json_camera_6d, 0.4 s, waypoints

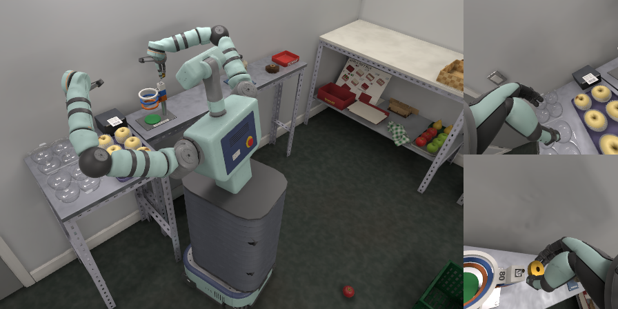R -349 -399 1703, -1 74 67, -2 -67 74, 25, tips 13 19 104, 17 57 105, 3 57 105. L -559 -162 1279, 8 63 77, 83 38 -40, 58, tips 12 -4 104, 18 -75 105, 3 -75 106. Base. Camera 1947, 1 -74 -67
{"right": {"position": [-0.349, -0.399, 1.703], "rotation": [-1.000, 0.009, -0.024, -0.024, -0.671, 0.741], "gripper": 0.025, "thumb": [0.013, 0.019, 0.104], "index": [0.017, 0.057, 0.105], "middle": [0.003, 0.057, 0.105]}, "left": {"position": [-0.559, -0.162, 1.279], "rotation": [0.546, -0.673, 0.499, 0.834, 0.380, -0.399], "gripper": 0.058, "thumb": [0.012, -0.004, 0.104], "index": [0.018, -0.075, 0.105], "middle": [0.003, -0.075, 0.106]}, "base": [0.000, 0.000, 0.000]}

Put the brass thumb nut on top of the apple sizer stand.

{"right": {"position": [-0.359, -0.393, 1.701], "rotation": [-1.000, 0.006, -0.031, -0.027, -0.672, 0.740], "gripper": 0.010, "thumb": [0.014, 0.033, 0.101], "index": [0.017, 0.048, 0.103], "middle": [0.004, 0.052, 0.103]}, "left": {"position": [-0.558, -0.163, 1.279], "rotation": [0.546, -0.673, 0.499, 0.834, 0.381, -0.399], "gripper": 0.058, "thumb": [0.013, -0.004, 0.104], "index": [0.018, -0.074, 0.105], "middle": [0.003, -0.074, 0.105]}, "base": [0.000, 0.000, 0.000]}
